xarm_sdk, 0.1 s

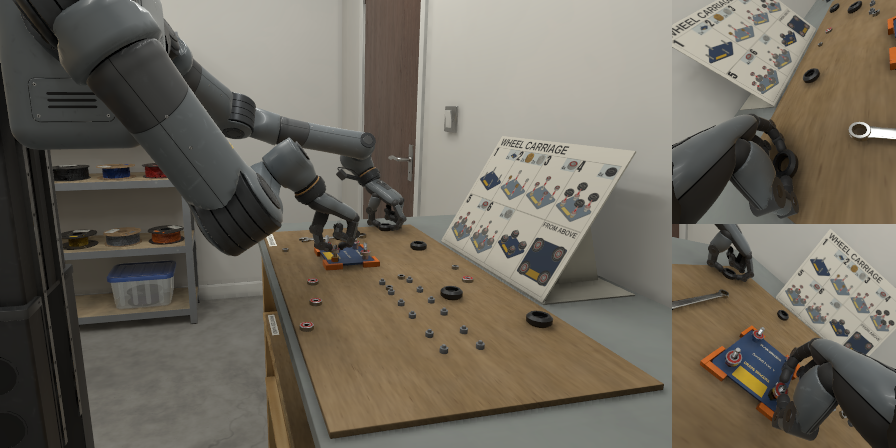R 439 155 943, -1 2 -100, 100 10 0, 7, tips 17 29 108, 25 60 110, 6 45 63, -14 43 57. L 632 440 911, 1 0 -100, -77 64 -1, 19, tips 16 -21 107, 26 -70 109, 6 -44 69, -13 -40 61. Base. Camera 243 -835 1243, 19 95 -23, 98 -19 0
right.set_servo_cartesian([438.8, 155.4, 942.9, -179.8, -1.2, 95.7])
right.set_gripper_position(60)
right.move_thumb(16.7, 28.9, 107.9)
right.move_index(25.1, 59.8, 109.7)
right.move_middle(5.6, 44.6, 63.5)
right.move_ring(-13.6, 43.2, 56.7)
left.set_servo_cartesian([632.4, 439.7, 910.9, -179.7, 0.2, -129.7])
left.set_gripper_position(169)
left.move_thumb(16.1, -21.3, 107.5)
left.move_index(26.0, -69.7, 108.9)
left.move_middle(5.6, -44.2, 68.9)
left.move_ring(-13.2, -40.4, 61.0)
base.move(0.0, 0.0, 0.0)

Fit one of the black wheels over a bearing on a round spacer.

right.set_servo_cartesian([439.0, 155.6, 934.7, -179.8, -1.3, 95.7])
right.set_gripper_position(49)
right.move_thumb(16.7, 28.0, 107.9)
right.move_index(25.1, 60.8, 109.7)
right.move_middle(5.6, 44.6, 63.4)
right.move_ring(-13.5, 43.2, 56.6)
left.set_servo_cartesian([631.9, 438.7, 922.6, -179.6, 0.2, -129.7])
left.set_gripper_position(39)
left.move_thumb(18.1, -31.1, 105.5)
left.move_index(25.0, -59.6, 105.9)
left.move_middle(5.6, -44.2, 66.7)
left.move_ring(-13.2, -40.4, 58.8)
